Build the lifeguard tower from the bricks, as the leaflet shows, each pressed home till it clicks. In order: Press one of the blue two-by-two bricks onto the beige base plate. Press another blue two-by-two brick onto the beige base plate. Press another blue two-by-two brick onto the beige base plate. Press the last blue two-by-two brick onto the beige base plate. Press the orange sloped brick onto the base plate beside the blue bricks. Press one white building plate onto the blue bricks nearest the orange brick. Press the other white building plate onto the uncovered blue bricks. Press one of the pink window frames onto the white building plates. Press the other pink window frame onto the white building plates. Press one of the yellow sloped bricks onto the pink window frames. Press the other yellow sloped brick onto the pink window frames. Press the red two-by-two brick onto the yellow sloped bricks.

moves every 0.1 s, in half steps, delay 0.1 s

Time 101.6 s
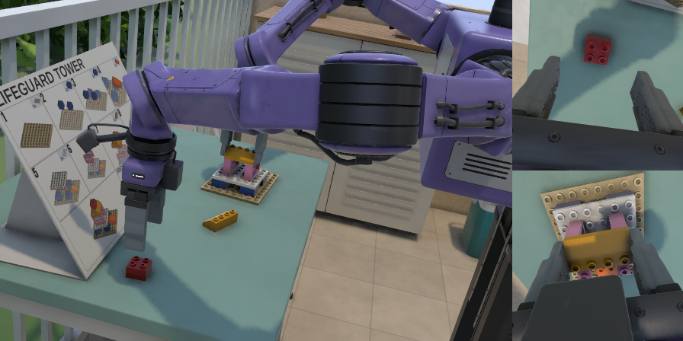C524 R509610515500600500405500530063e557519573 L474610430500600500514500599074e531533372

hold
hold
hold
hold
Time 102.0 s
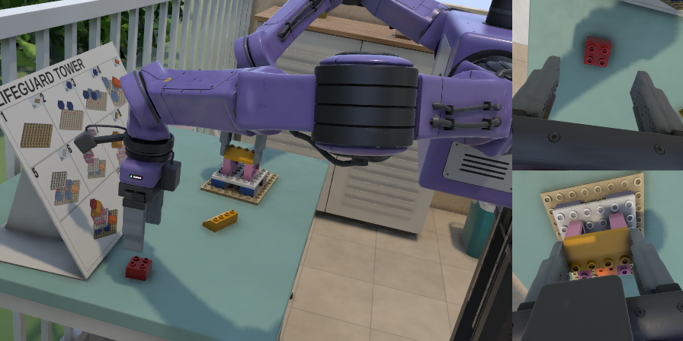C524 R509610515500600500405500530063e558518573 L473610430500600500514500599074e531533372

R502504501501498498523
hold
hold
R502502501500500500500
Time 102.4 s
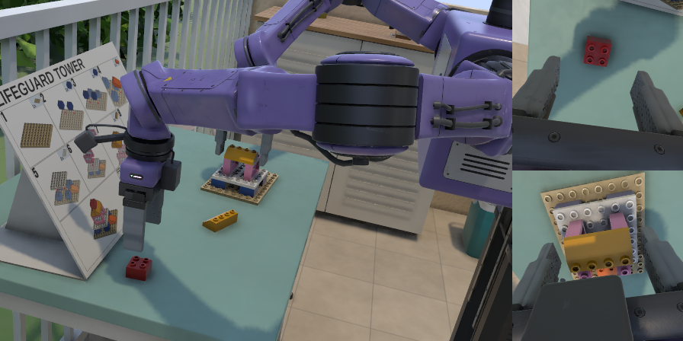C524 R509610515500600500404500530086e557518573 L473610430500600500514500599074e531533372

hold
hold
hold
R498486491
R496474478500498500500
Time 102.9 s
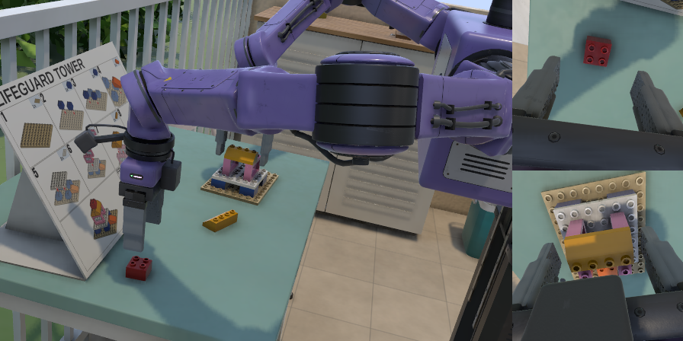C524 R509610515500600500405500530086e558518573 L473610430500600500514500599074e531533372

R491474456500482500500
R488486437500464500500e477510463
R489502428500444500500e472524459
R486508430500434500500e471534461
